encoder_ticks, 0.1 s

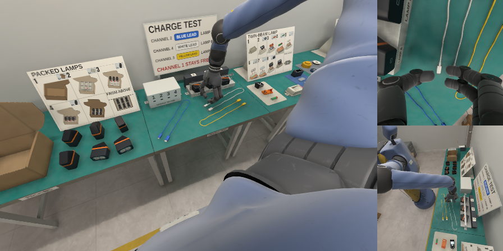R joints -36 125 10 114 -47 20 -53, 616 -520 50, -3 12 -99, -99 -13 1, 21, tips 0 -23 159, 15 21 160, -15 21 160. Torso joints 607. Base. Camera 118 -50 618, 53 -35 -77, -56 -83 0
1643,3474,2159,3348,1513,2271,1445,21,0,-23,159,15,21,160,-15,21,160,607,0,0,2048

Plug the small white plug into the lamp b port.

1608,3470,2163,3339,1533,2251,1449,19,0,-22,157,15,18,159,-15,18,159,607,0,0,2048
